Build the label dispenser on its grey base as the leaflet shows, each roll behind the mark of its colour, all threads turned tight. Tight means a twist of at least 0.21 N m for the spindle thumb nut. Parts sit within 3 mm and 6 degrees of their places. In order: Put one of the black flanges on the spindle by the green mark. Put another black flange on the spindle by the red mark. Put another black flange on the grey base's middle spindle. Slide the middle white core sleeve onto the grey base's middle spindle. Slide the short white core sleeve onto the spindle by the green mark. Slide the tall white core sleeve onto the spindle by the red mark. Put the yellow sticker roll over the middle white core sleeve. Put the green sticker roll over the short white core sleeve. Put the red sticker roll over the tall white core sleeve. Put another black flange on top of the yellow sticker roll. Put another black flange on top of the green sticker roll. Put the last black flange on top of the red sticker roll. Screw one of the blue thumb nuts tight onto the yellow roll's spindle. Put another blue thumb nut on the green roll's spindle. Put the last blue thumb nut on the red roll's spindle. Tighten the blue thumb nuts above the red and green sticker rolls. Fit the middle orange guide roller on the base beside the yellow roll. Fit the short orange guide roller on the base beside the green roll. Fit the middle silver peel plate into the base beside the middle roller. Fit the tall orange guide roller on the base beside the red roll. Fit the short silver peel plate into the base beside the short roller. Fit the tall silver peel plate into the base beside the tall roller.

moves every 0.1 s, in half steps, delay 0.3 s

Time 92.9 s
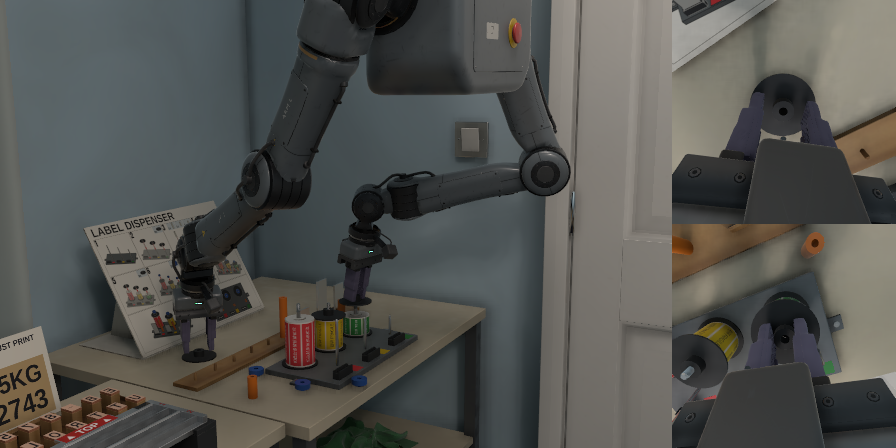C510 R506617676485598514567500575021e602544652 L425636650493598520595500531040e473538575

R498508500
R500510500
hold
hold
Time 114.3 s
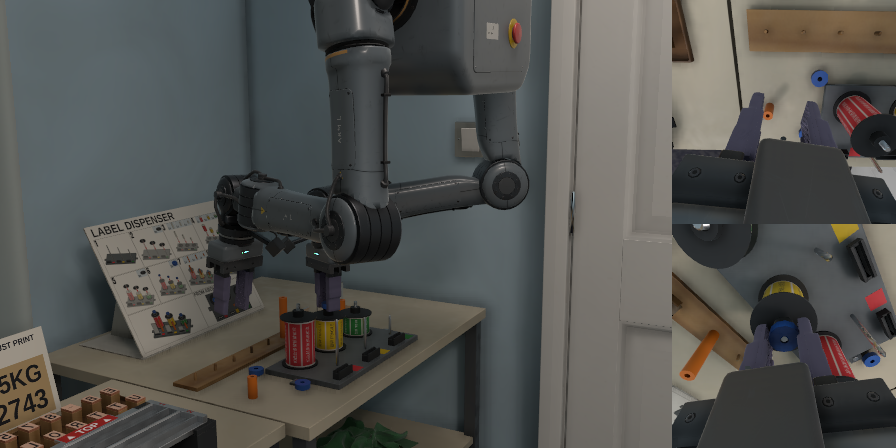C510 R493615652500600500552500414029e578550646 L448603609488599507566503575040e506550530

hold
R500500500500502500512 L507500482
L514500463
L525500435
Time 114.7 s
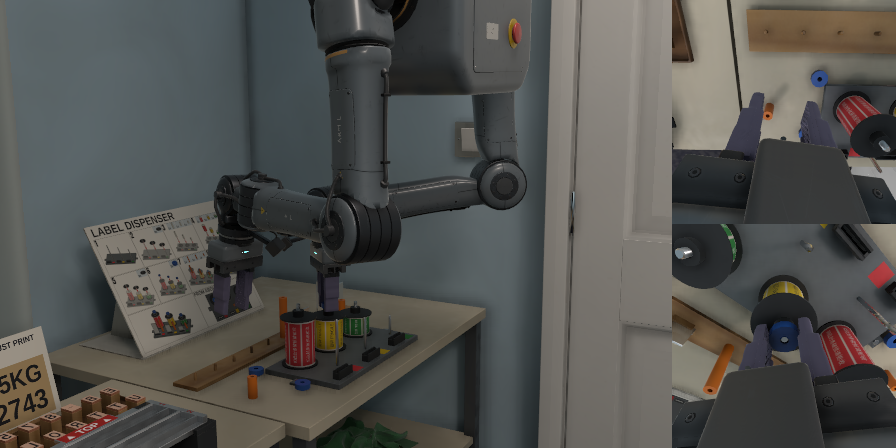C510 R493615652500600500531500405029e577551646 L448603609488599507566502575040e506550530

L531500421
L528502430
R500496500 L518500452
R498480502 L508500476
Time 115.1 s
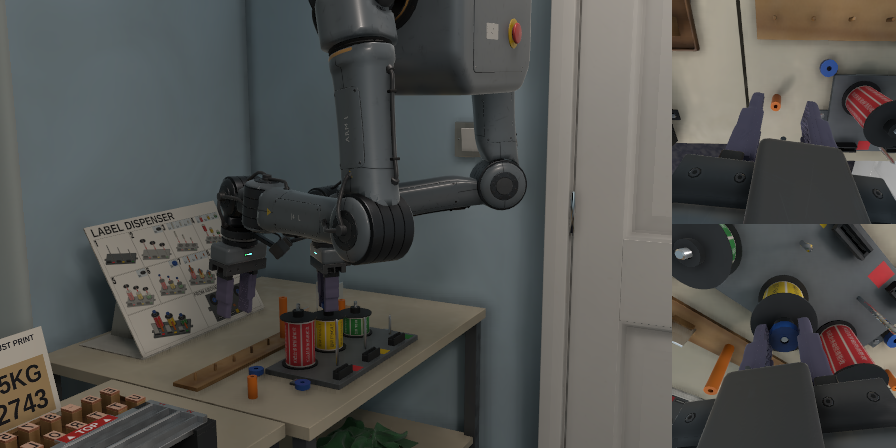C510 R493615652500600500530500405030e577551645 L451602601488599507566502575040e512549524

R498460502 L503500493
R498434502500498500500e505496564
R498416498500494500500e499492575
R490426490500472498500e485494555
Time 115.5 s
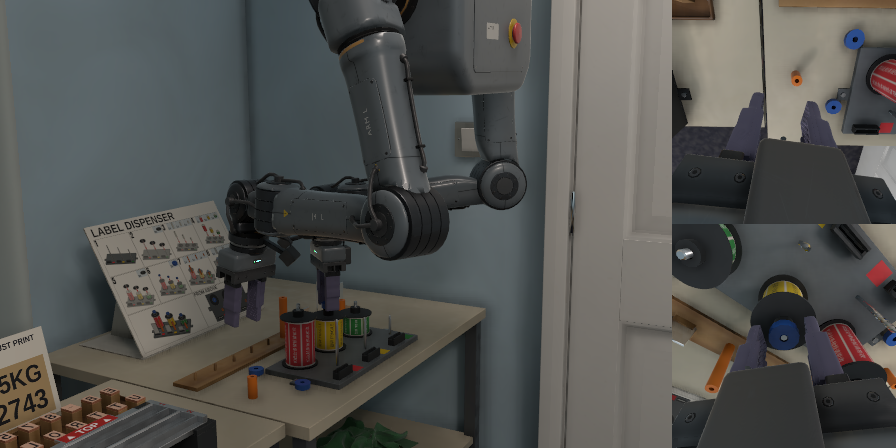C510 R492612652500600500530500405041e578550650 L456603589488599507566502575040e521546517

R478452480500450498506e478498522
R471484473500434500500e476504490
R466504471498426500500
R466514471498424500500
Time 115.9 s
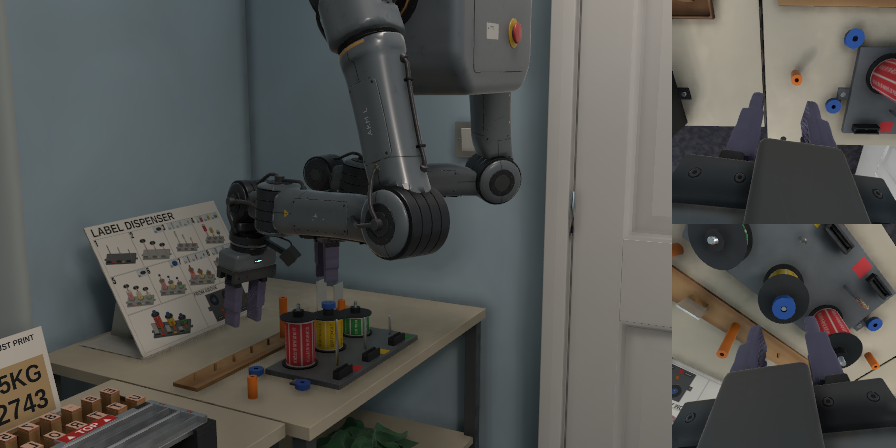C510 R491597651500600500544500410041e575549662 L456603590488599507566502575040e521546517

R466518469500422500500
R468518469500422500500
R466518471500424500500
R466518471500424500500
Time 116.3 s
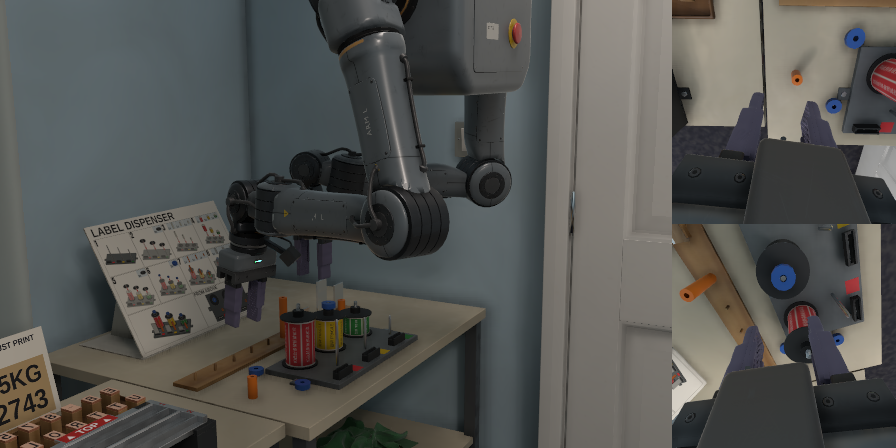C510 R484597645500600500585500447047e570551655 L456602590488599507566503575040e521546517

R466516471498424500500
R466516471498424500500
R466518471500422500500
R466518471500422502500
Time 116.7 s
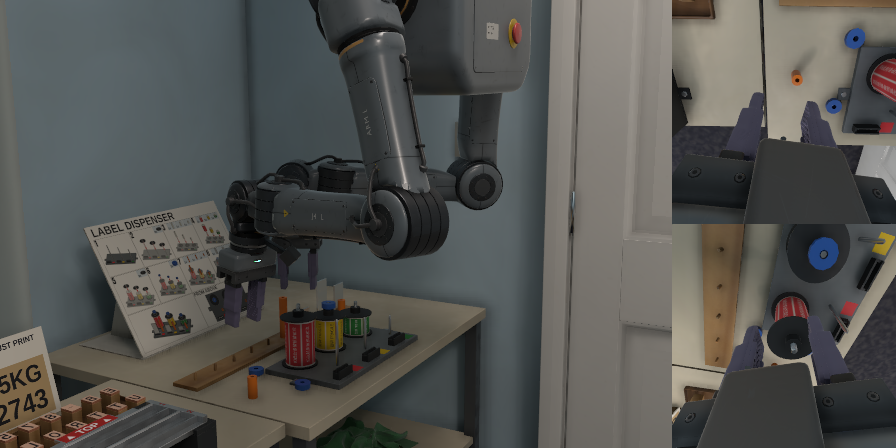C510 R476602638500600500600500504047e564551649 L456602590488599507566503575040e521546517

R466518471500424500500
R466518471500424500500
R465516472498424500500
R466520471498424500500
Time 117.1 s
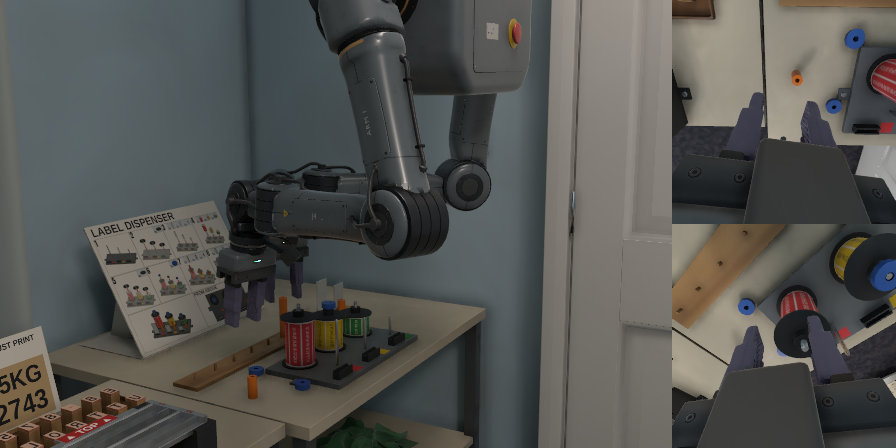C510 R469606632500600500581500559047e557550645 L456602590488599507566503575040e521546517

R469526473500426500500
R471544477500436500500
R476564480498448500500
R488582488498470500500
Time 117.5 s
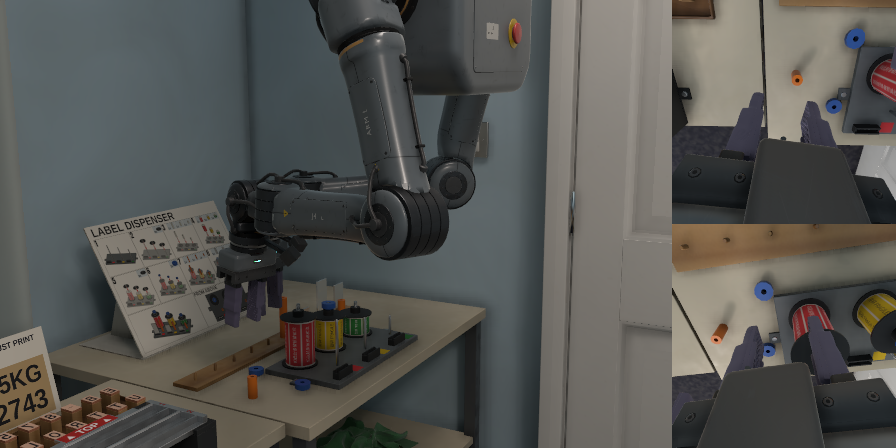C510 R462609626500600500541500591047e551549643 L456602590488599507566503575040e521546517

R497590496500490502500
R500576502
R500550502
R500524500
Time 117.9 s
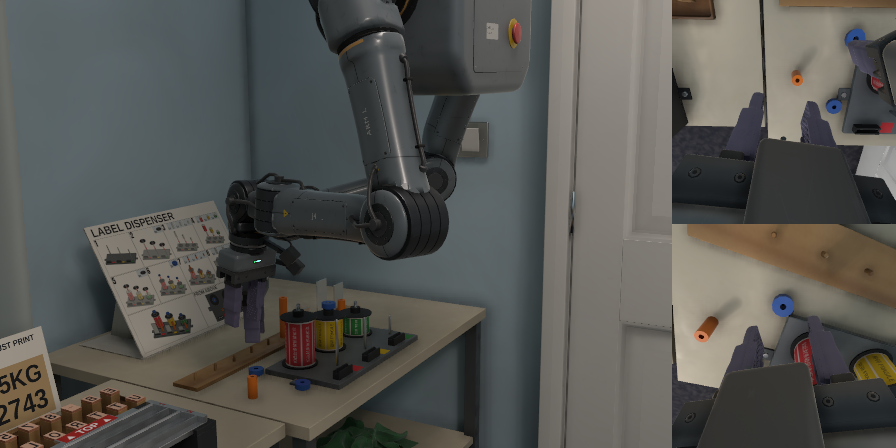C510 R457625622501600500503500600047e540546645 L456602590488599507566503575040e521546517

R500508500500500500500
hold
hold
hold
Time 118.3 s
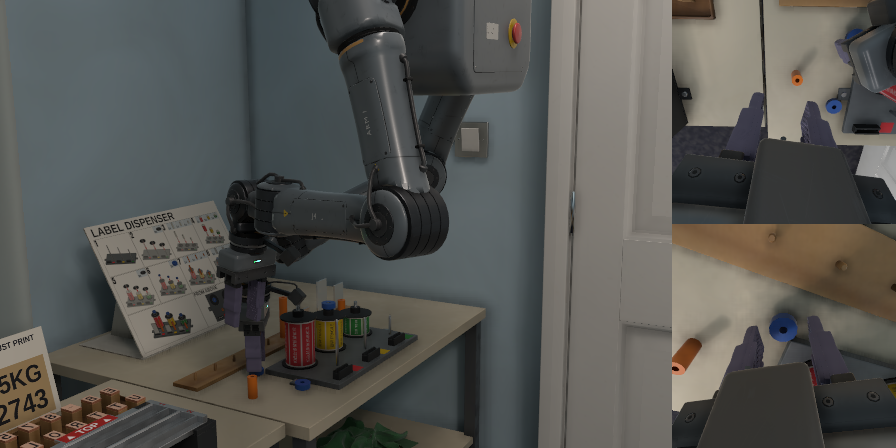C510 R457635622500600500503500600047e537545645 L456602590488599507566503575040e521546517

Re495498509
hold
Re490496512
R500510498
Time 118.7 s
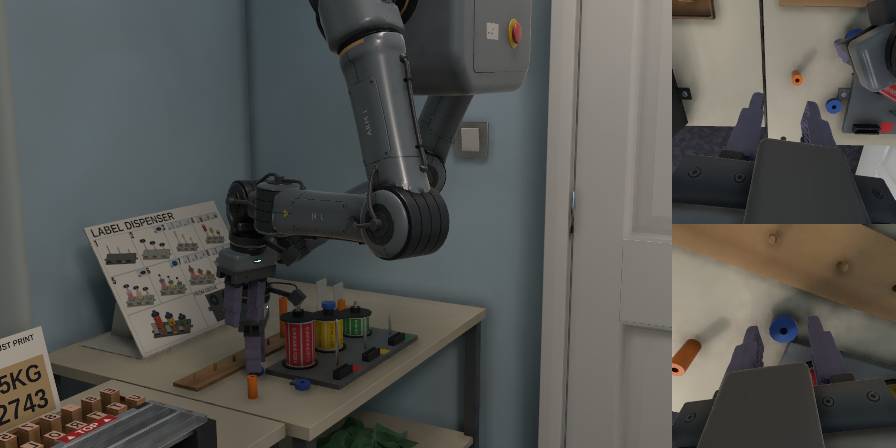C510 R457635622500600500503500600047e537545645 L456602590488599507566502575040e521546517

R498518500498500500460
R500516498498500500460
R502512500500500500460
hold
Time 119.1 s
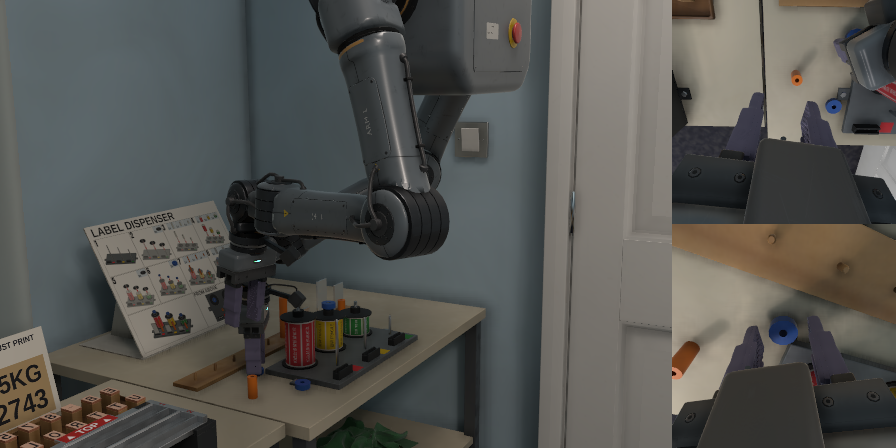C510 R457636622500600500503500600047e535544647 L456602590488599507566502575040e521546517

R500502500
R498500500500500500461
hold
R500500500
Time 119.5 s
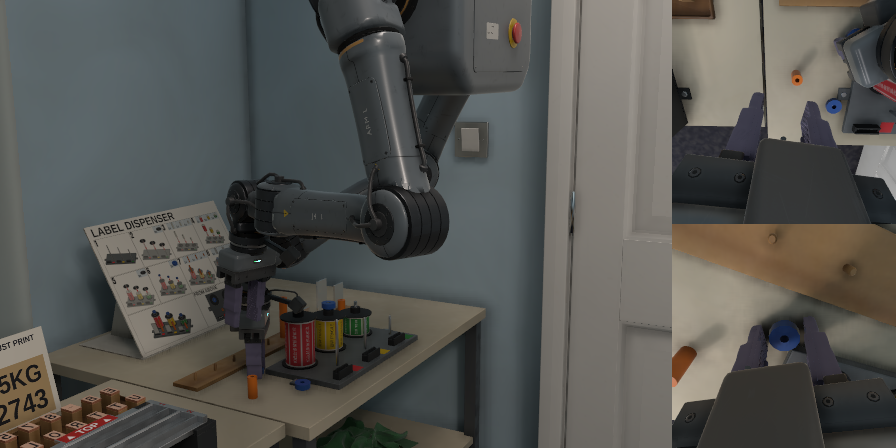C510 R457639622500600500503500600030e534544646 L456602590488599507566502575040e521546517

hold
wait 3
R500480500
R500456500 L502502502500502500500
R500428500 L509510506502512500500
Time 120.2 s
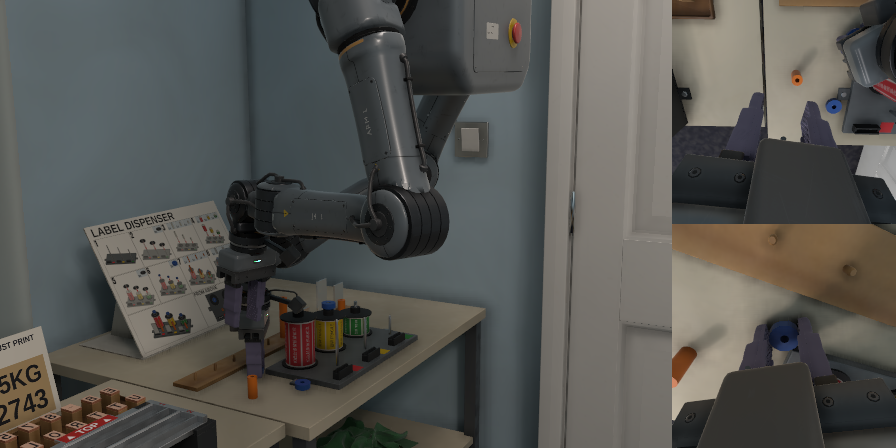C510 R457639622500600500503500600029e534544646 L456602590488599507566502575040e521546517

R502406502500502500500 L521520513504526497507
R512400512500508500500 L536534520508542497500
R528410530500514498500 L547544526510556498500
R547432548500522498500 L552548531512562500500
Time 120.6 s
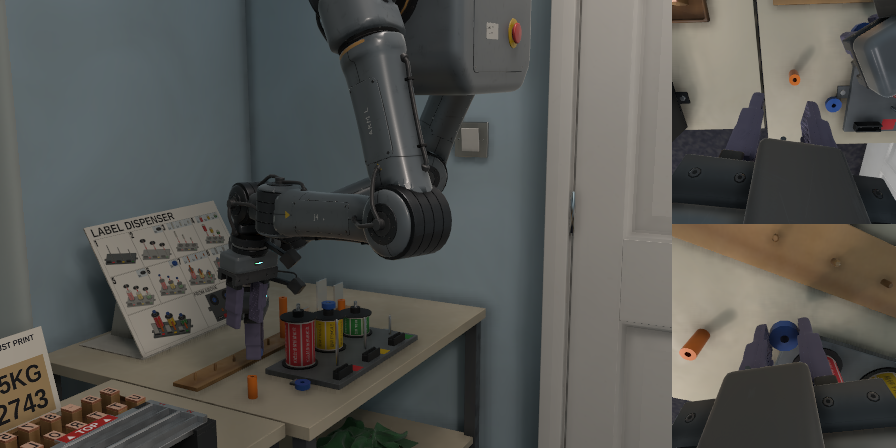C510 R457626622499600500503500600029e538545647 L457604591489599509571502571040e522545517

R558454563502528498500 L552550531514562500500
R566468572502532498500 L552550531514562501500
R568474573500534500500 L552548531515560503500
R567476569500534500500 L548554528517556505500
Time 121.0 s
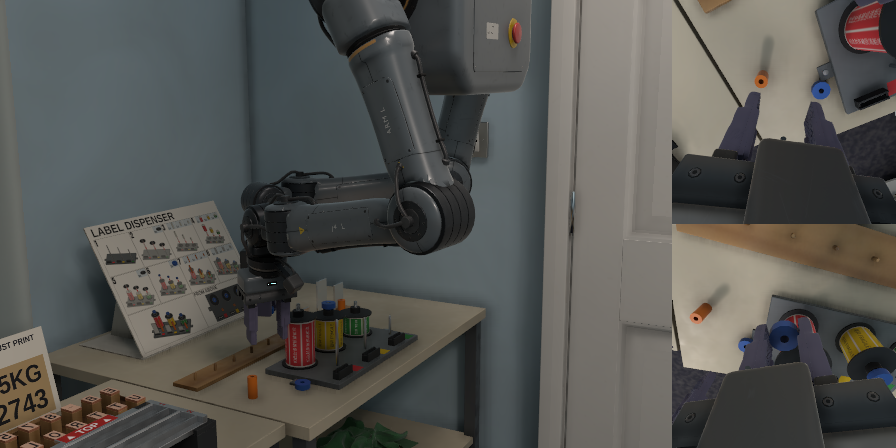C510 R466608631500600499519501598029e555550644 L469615598498598521596496529047e532544523

R565476570500534500500 L543560525517550505500
R566476572502534498500e553498478 L527556515511532504500
R566476572502532498500 L511544506505514503500
R566476572500532500500 L502526502
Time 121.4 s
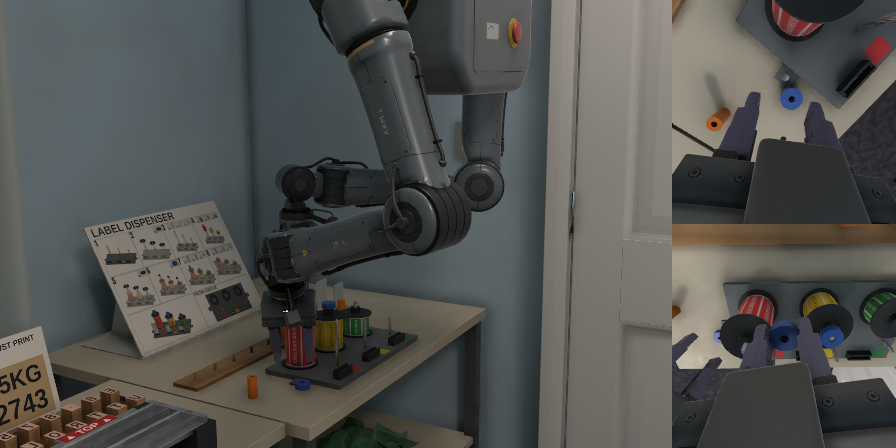C510 R479603645499600499540501592029e567551642 L478626603505595531600498491047e529545521

R566478572500534500500
R566482572502534498500
R563494568502532498500
R548528554500524500500
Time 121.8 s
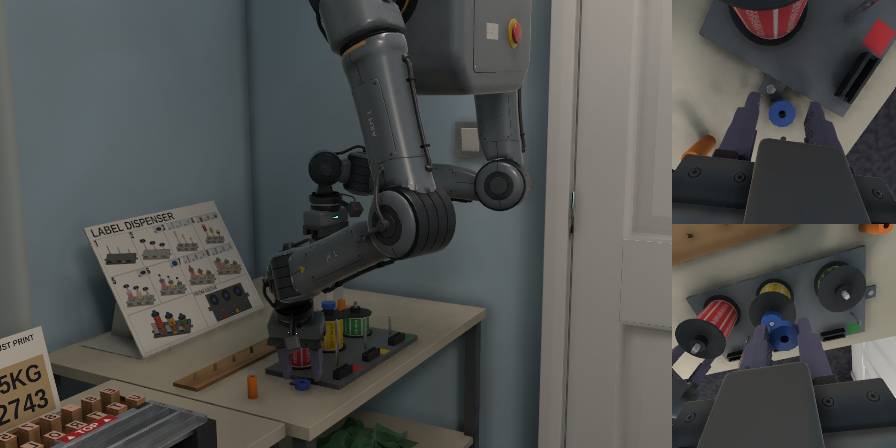C510 R496597663499600499565501576029e580549634 L481634605507594533598500480047e523546519

R533562535500516500500
R515580516
R505582505
R498564500
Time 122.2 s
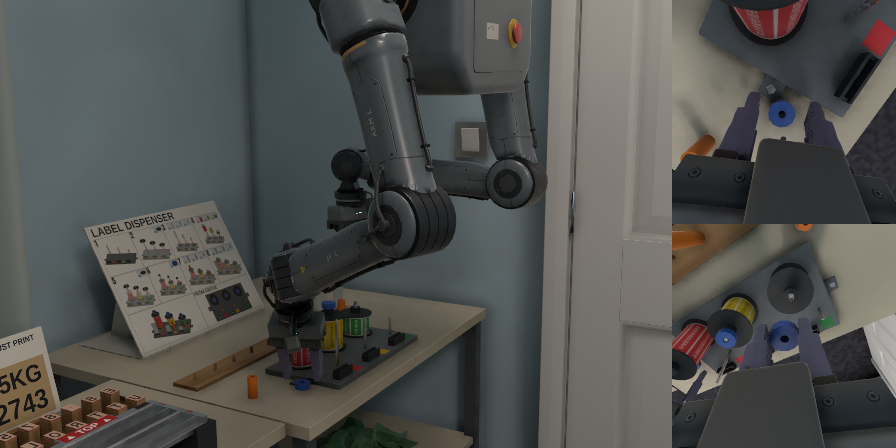C510 R506600674500600499577501564029e584548631 L481634605507594533598500480047e523546519

R498538498
R500516498
hold
R500500500
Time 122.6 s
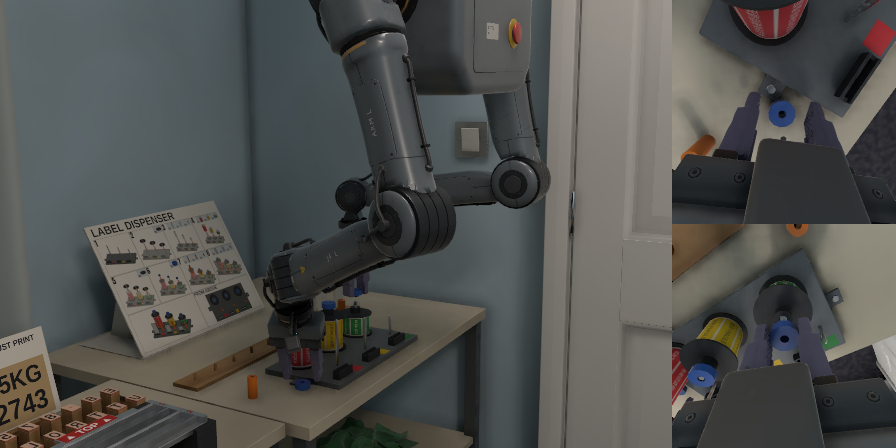C510 R507615676500600499578500562029e587548637 L481633605507594533598500480047e523546519

hold
R500502500
R500508500 L500510498
R500514500 L500520498500500500460
R498514500 L500518500500500500460
R498512500 L500512500500500500460
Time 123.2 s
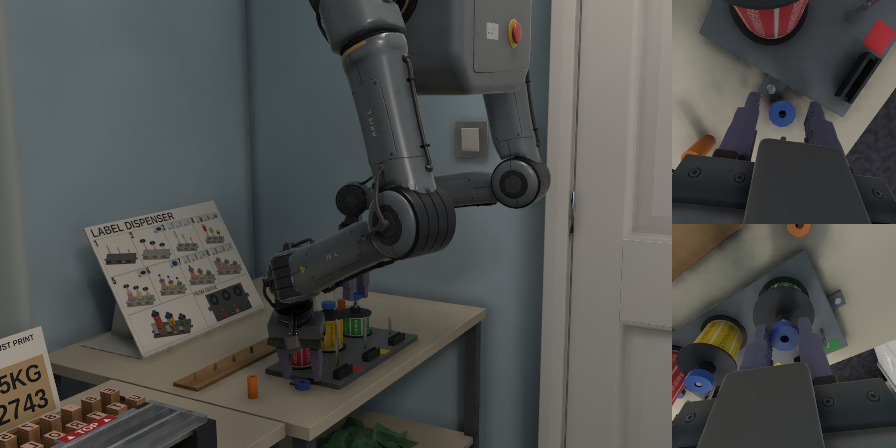C510 R507617676500600499578500562029e587548637 L481633605507594533598500480047e523546519

L500506500
L500502500500500500460
L500500500500500500470
hold
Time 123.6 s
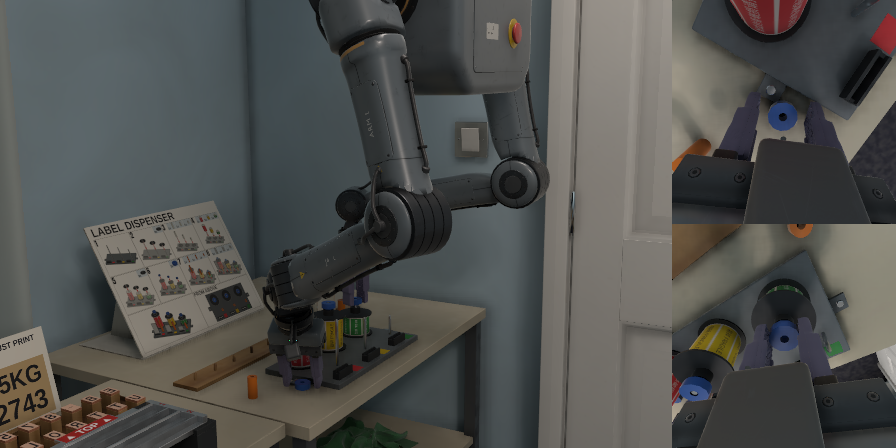C510 R507619676500600499578500562029e587549639 L481637604507594533598500480036e522546520

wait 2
L500480500
L500456502
L498430511500496500500
L495410519500490500500
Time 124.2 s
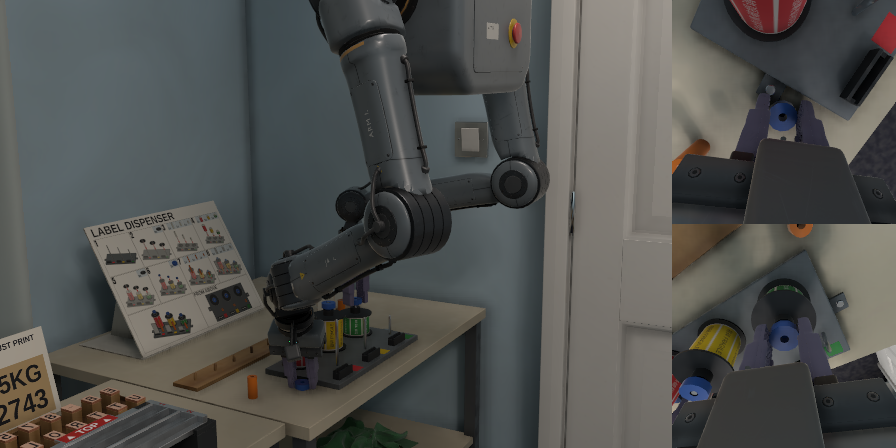C510 R507619676500600499578500562029e587549639 L481637604507594533598500480029e522546520

L494408536498480500500
L493416550498470498500
L492418558500466500500
L492418558500466500500
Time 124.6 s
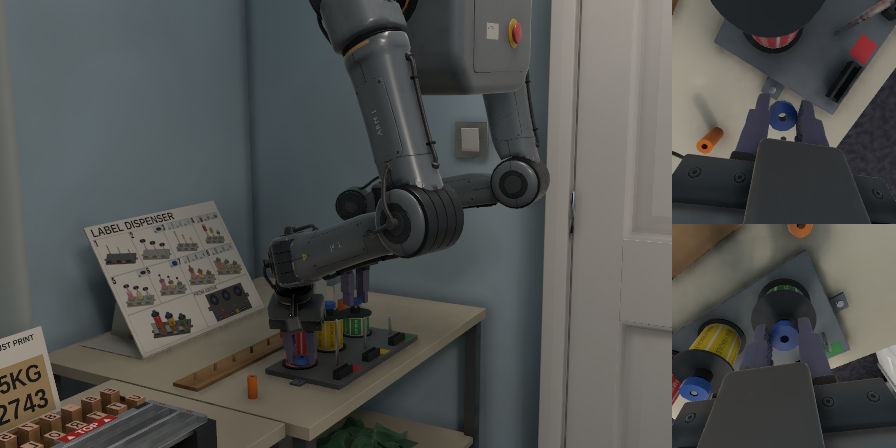C510 R507619676500600499578500562029e587549639 L480620607504594533599500486029e528545520

L490420559500468500500
L492424558500468500500
L493442550502470502500
L495470540502476502500
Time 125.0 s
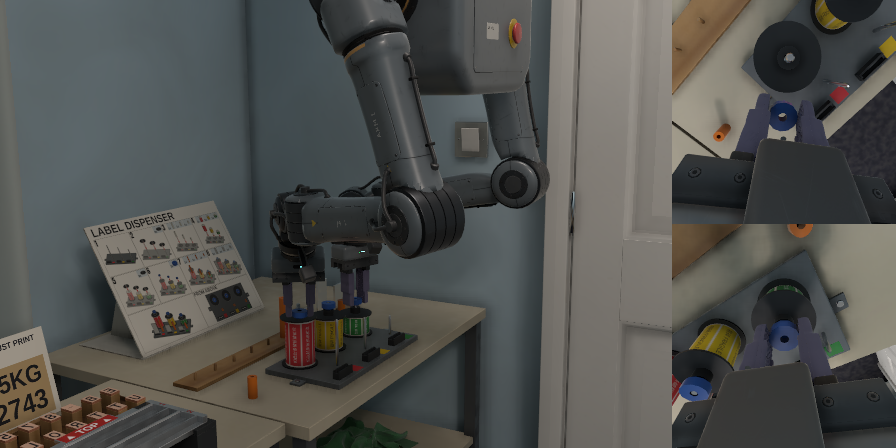C510 R507619676500600499578500562029e587549639 L479604618498594533600500508029e526546522

L498518523502488500500
L499554508
L502554502
L498536500500500500500
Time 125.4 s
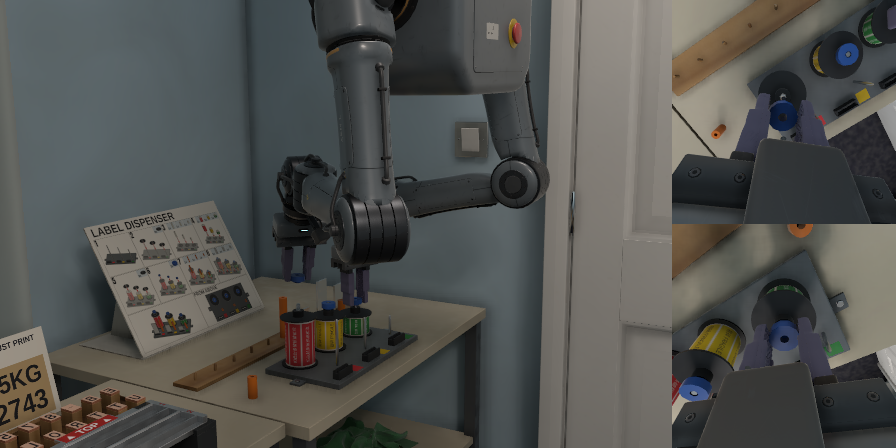C510 R507619676500600499578500562029e587549638 L478592630489594532595500531029e507549525

L498518500
hold
hold
hold
